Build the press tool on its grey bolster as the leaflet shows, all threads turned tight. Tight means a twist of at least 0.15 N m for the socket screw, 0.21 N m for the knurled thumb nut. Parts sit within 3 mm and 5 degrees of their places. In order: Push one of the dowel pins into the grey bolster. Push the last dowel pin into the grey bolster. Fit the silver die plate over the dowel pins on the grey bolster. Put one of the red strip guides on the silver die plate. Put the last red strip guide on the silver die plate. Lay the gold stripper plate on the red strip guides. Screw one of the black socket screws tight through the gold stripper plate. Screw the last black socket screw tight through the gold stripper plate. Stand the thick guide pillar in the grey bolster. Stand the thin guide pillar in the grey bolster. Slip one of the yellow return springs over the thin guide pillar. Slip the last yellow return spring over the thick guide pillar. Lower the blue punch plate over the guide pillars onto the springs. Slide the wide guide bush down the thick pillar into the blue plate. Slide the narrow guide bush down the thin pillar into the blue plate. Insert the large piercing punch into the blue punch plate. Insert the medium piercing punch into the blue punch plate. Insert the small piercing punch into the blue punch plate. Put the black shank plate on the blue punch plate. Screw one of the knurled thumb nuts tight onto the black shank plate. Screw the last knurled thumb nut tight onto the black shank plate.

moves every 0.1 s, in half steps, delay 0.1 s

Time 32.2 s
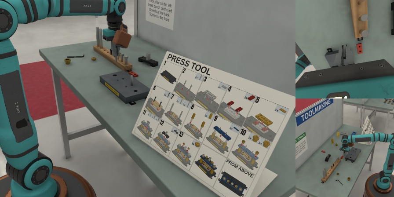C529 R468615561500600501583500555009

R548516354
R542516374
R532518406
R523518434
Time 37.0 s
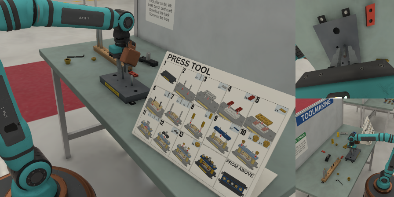C529 R477623532500600500583500555022

R499448497
R499456497
R499468497
R498482499
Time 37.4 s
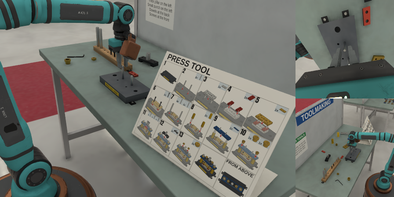C529 R477615532500600500583500555022

R498490499
hold
hold
R498498499500500500478
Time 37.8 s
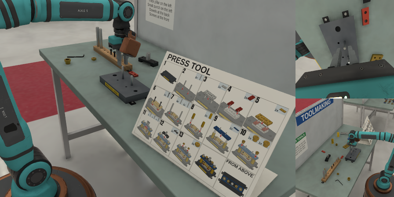C529 R477613532500600500583500555022

hold
hold
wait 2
R498502499
R498506499
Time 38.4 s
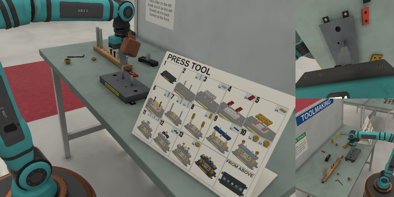C529 R477613532500600500583500555000

R498512499
R498514499
R498514499
hold
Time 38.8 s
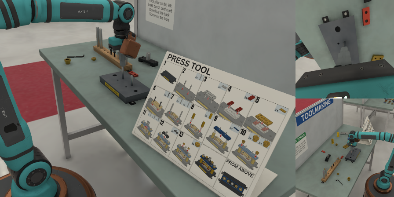C529 R477615532500600500583500555000

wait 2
R498514499
R498520499
R498526499
R501530498
R501532498
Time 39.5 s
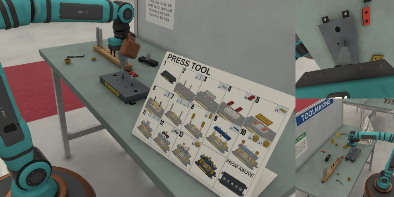C529 R477615532501600500583499555000

R499530497
R498530499
R498528499
R498530499
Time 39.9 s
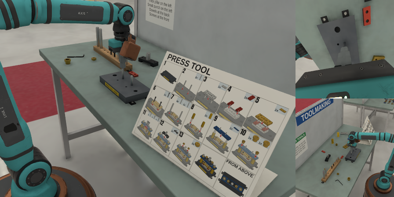C529 R477617532501600500583499555000

R498530499
R498530499
R499528497
R499528497
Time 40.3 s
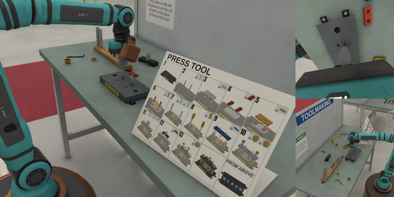C529 R477619532501600500583499555000

R499530497
R499532497
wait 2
R500506500
R499506497
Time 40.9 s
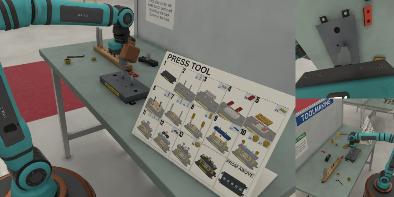C529 R477619532501600501583499555000

R499488497
R499466497
R499454497
R497454498
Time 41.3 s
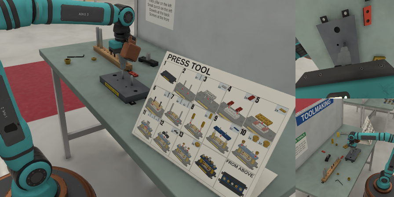C529 R478617532500600500583500555000

R498470499
R498484499
hold
hold
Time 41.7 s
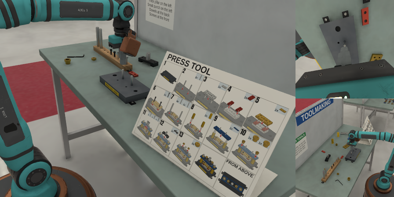C529 R477612532500600500583500555000

hold
B501501500
B509505500
B522511500
B534518500
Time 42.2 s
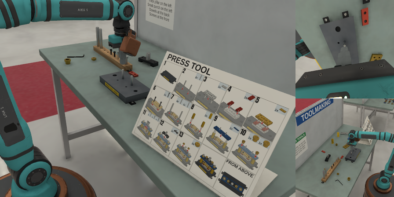C529 R477612533500600500583500555000

B540521500
B538520501
B527514501
B512506500
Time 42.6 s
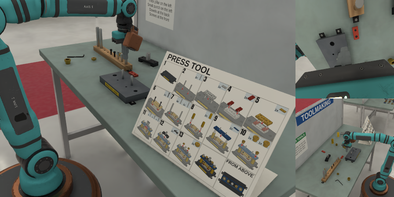C529 R479613552500600500583500555000

hold
hold
hold
hold
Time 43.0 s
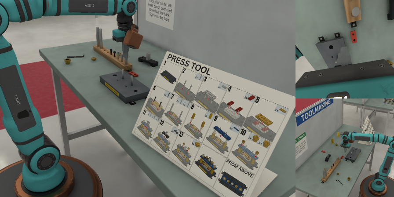C529 R479612554500600500583500555000

hold
hold
R498492499500500500540
R501488498500500500540
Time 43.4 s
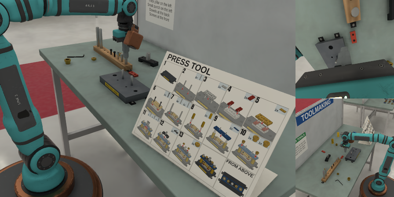C529 R479612554500600500583500555000

R511486491500504500540
R527490482500510500540
R551496466500518500528
R575500453500524500500
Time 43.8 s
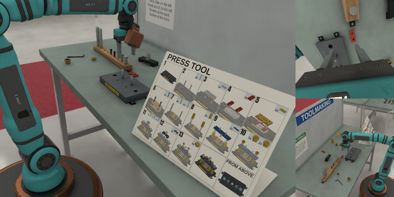C529 R481611553500600500584500554073

R604506436500530500500
R624508425500534500500
R639514416500538500500
R647516410499540497500
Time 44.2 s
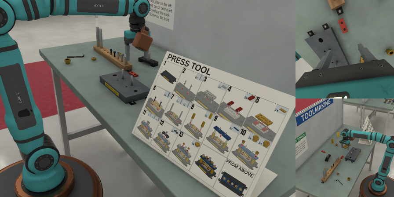C529 R496612545500600500591500541081

R649518408499540497500
R650518408499540497500
R650518409498538499500
R650520408498538500500
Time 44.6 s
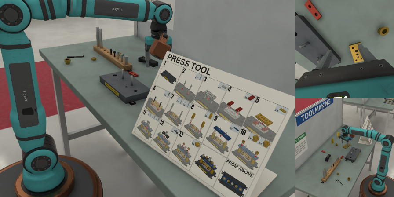C529 R519614531500600500598500520081

R649520407498538500500
R650520408500540498500
R650520408500540498500
R649520408500540498500
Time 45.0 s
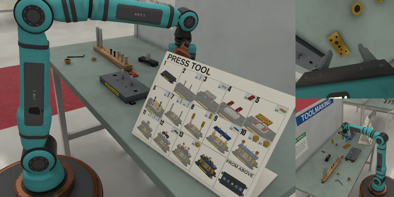C529 R543618517499600500600501499081

R648522410498538498500
R648522410498538498500
R649522411498540498500
R650520410500540498500
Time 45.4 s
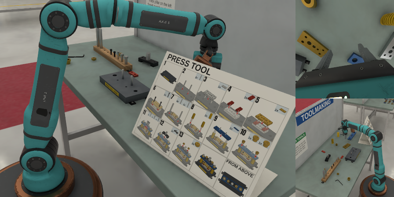C529 R568622502500600500597500477081

R647520411499540498500
R643520413499538498500
R627520421500536500500
R609520432500532500500
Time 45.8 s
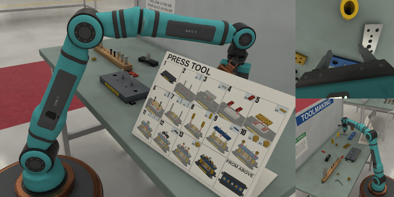C529 R592625488500600500590500457081

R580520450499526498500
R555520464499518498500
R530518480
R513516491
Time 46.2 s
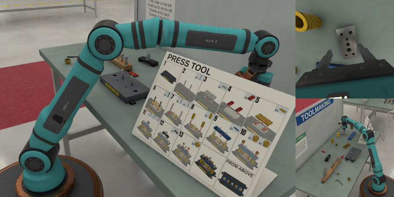C529 R607629479500600500582500443081

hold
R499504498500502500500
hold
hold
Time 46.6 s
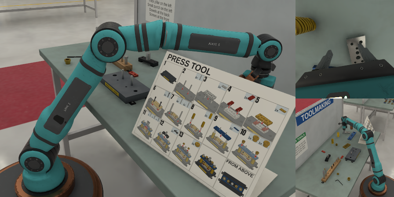C529 R609631478500600500581500441081

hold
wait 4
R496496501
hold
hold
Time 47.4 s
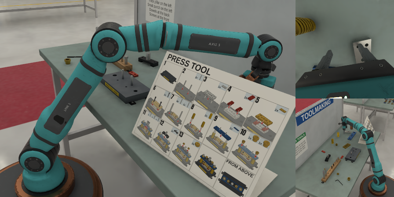C529 R609631478500600500581500441081

hold
hold
R497490500500500500466
R499486498500498500500
R499482496497492500500
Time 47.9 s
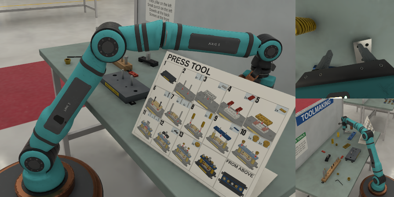C529 R609631478500600500581500441070

R502482489492484503500
R504484482487470507500
R509484472482456510500
R515486464476444511500
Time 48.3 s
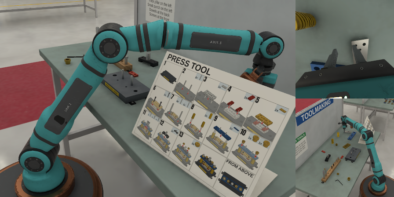C529 R609629476498600495586500450047

R517488458473438509500
R521490453471434508500
R523490453467432505500
R525488451467432503500
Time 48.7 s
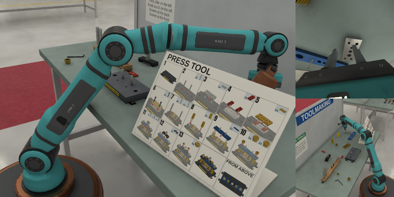C529 R613627470497598480598500482047

R526490452467432499500
R527492452467432496500
R530492452467432492500
R532494454469432489500
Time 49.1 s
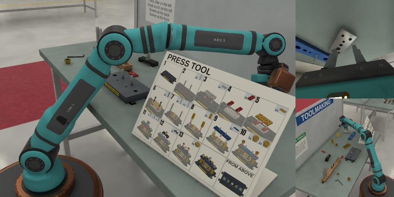C529 R617627462507593463598500520047

R533496455470432485500
R530498461471434483500
R526502466474438483500
R520508476481450485500
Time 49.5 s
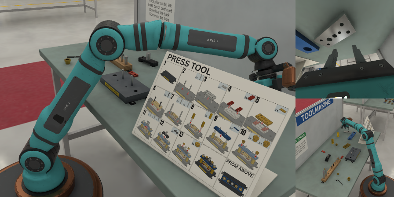C529 R623627455529585455584500554047

R514516482487462487500
R508526490493476491500
R502534494
R499536497
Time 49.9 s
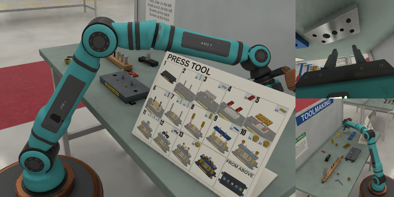C529 R626630452543579457571500570047

R498534499
R496522498
hold
hold
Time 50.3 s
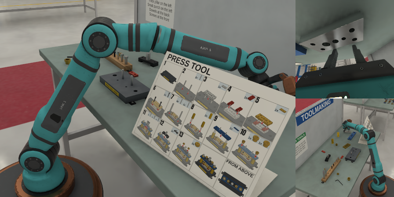C529 R626635452544579457570500571047

hold
R498498499
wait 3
R494496504
R492496507
R488496516
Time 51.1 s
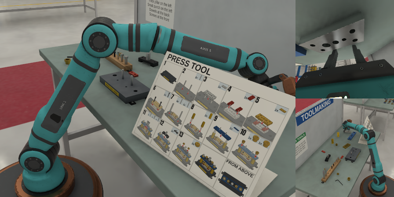C529 R626636452544579457570500571047

R482496523
R478496532
R474496536
R470500543
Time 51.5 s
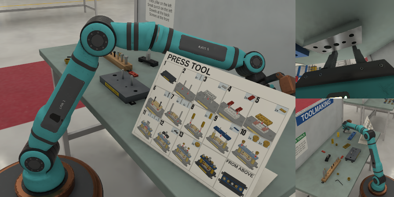C529 R624635455544579457570500571047

R469502545
R467504544
R468506547
R468506547
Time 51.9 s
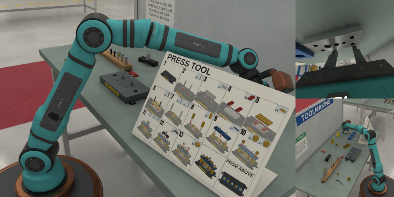C529 R620634461544578456570500572047

R469506545
R470508543
R472508540
R478506532
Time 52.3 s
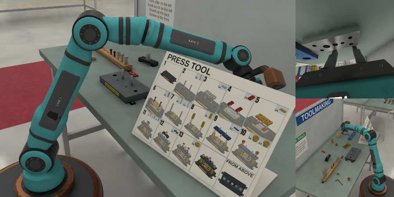C529 R615634468544578456570500571047

R482508523
hold
hold
R496506505
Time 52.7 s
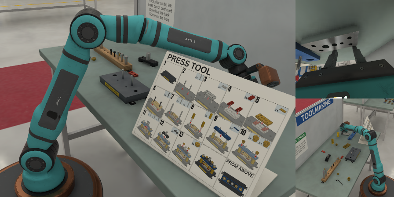C529 R613634472544578456570500572047

hold
hold
R497492501
R497482501
R497466501
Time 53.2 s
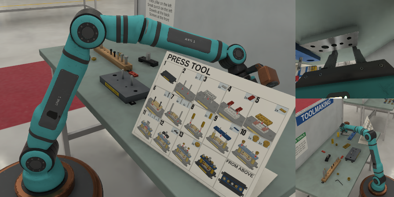C529 R613635472544579456570501571047

R496456500501502498500
R494456499502508501500
R492464498505516504534
R487474498510530507500
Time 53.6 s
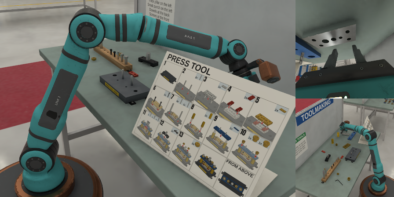C529 R612630472543579456571500570047

R485482500515544511500
R480490501521556513500
R477496500524564515500
R475498501525568513500
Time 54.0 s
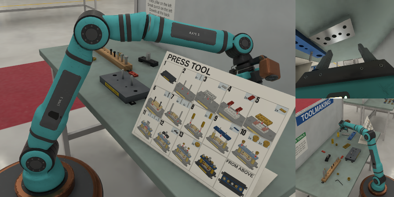C529 R611627472530584455584499554081

R475502503528568512500
R475502505529570508500
R476504505530570505500
R476504507530570503500
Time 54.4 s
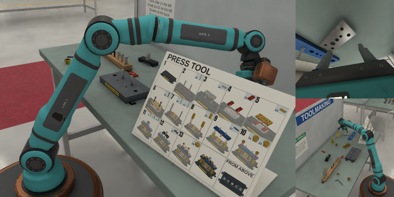C529 R607627473509592461598499520081

R479504508530570501500
R481504508528570497500
R483504507528570495500
R484504508528568490500
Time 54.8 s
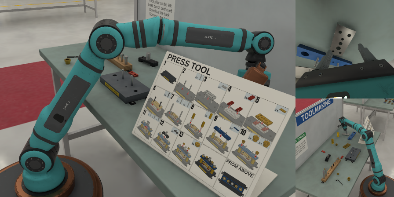C529 R604628474496597476598499481081

R486504508527568488500
R488504507525562487500
R492504505520554487500
R494504505515540489500
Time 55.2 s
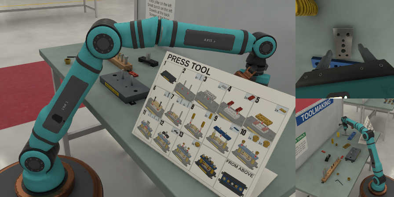C529 R602630475496600492584499446081

R494504502509528492500
R496502501
R497502500
R497502500
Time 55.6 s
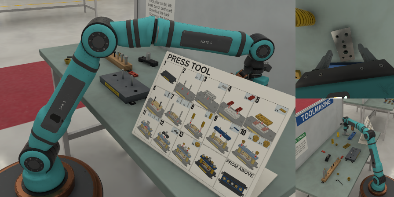C529 R601631476500600499572499431081

hold
hold
hold
R499502499
R499508499
